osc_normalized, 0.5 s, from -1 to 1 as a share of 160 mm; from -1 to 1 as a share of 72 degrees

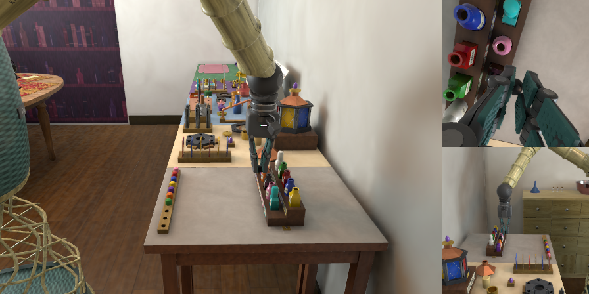R 782 -195 110, -1 0 -100, -96 29 1, 12. Camera 431 -911 494, 29 87 -39, 95 -32 0

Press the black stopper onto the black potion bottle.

[0.176, 0.001, 0.016, -0.003, -0.003, -0.001, 1.00]
